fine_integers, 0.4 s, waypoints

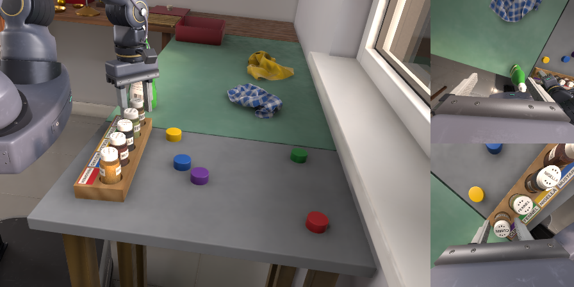R 363 -87 866, 6 -9 -99, -82 -57 0, 54. L 451 158 1111, 0 0 -100, 0 -100 0, 110. Base. Camera 415 -882 1259, 15 84 -52, 99 -13 8
36253,-8692,86607,27424,-14263,1486,5359,45068,15754,111077,31415,-1,-27,11000,0,0,0

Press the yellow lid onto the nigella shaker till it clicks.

36303,-8611,89295,27391,-14216,1467,5359,45036,15657,111108,31417,0,-12,11000,22,-13,5
